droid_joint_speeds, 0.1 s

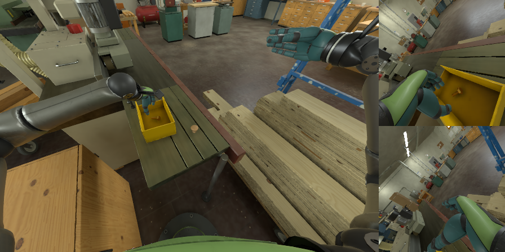R joints 37 59 1 123 65 -60 108, 540 -279 406, 51 85 -11, 84 -52 -11, 96, tips 15 -12 123, 21 106 124, 4 106 125, -13 107 122, -28 104 102. L joints 81 44 -79 109 50 -76 53, 588 145 122, 9 9 -99, -97 22 -7, 50, tips 15 -15 125, 21 -79 125, 4 -80 126, -13 -80 122, -27 -82 110. Camera 127 -6 517, 64 -5 -76, -8 -100 0

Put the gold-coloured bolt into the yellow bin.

[0.00, 0.00, 0.00, 0.00, 0.00, 0.00, 0.00, 0.00, 0.000, 0.000, 0.000, 0.000, 0.000, 0.000, 0.000, 0.000, 0.000, 0.000, 0.000, 0.000, 0.000, 0.000, 0.000, 0.23, 0.14, 0.18, 0.33, 0.30, -0.33, 0.04, 0.16, 0.000, 0.059, 0.001, 0.000, -0.057, 0.001, 0.000, -0.056, 0.001, 0.000, -0.054, 0.001, -0.001, -0.035, -0.015]
